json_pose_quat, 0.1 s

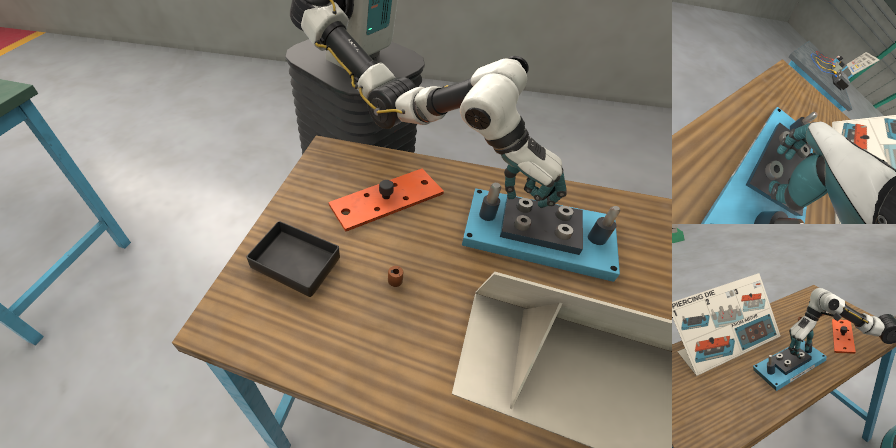R 709 -177 75, 3 2 -100, 86 50 3, 40, tips 15 19 124, 24 74 125, 6 74 126, -10 41 58, -22 41 53. Base. Camera 938 -791 637, -56 38 -74, 63 78 -7
{"arm": {"position": [0.709, -0.177, 0.075], "rotation": [0.008, 0.497, 0.867, 0.016], "gripper": 0.040, "thumb": [0.015, 0.019, 0.124], "index": [0.024, 0.074, 0.125], "middle": [0.006, 0.074, 0.126], "ring": [-0.010, 0.041, 0.058], "little": [-0.022, 0.041, 0.053]}, "base": [0.000, 0.000, 0.000]}

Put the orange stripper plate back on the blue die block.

{"arm": {"position": [0.699, -0.184, 0.112], "rotation": [0.009, 0.493, 0.870, 0.016], "gripper": 0.042, "thumb": [0.015, 0.018, 0.124], "index": [0.024, 0.075, 0.125], "middle": [0.007, 0.074, 0.126], "ring": [-0.010, 0.041, 0.062], "little": [-0.021, 0.039, 0.057]}}
